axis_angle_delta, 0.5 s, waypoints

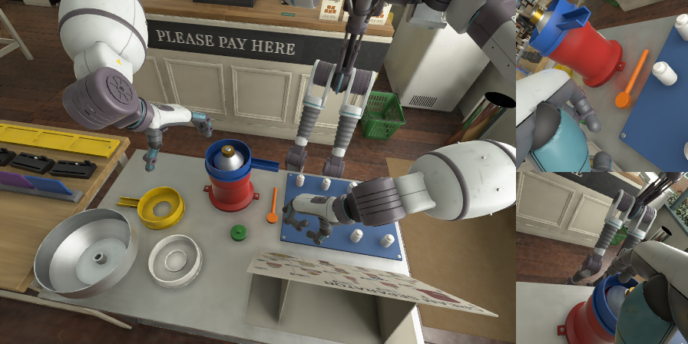R 655 -327 242, -2 -1 -100, -95 31 2, 119, tips 21 -28 143, 30 144 144, 6 145 145. L 676 34 81, 25 -7 -96, 28 96 0, 16, tips 24 -33 133, 26 -83 135, 8 -54 93. Camera 1017 26 712, -60 -22 -77, -37 93 3

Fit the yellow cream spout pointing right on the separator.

right position: 6.1 -7.1 -12.9; rotation: 0.00 -0.06 -1.00 16.0; thumb: 0.0 0.0 0.0; index: 0.0 0.0 0.0; middle: 0.0 0.0 0.0
left position: 0.0 0.0 0.0; gripper: 1.6; thumb: 0.0 0.0 0.0; index: 0.0 0.0 0.0; middle: 0.0 0.0 0.0
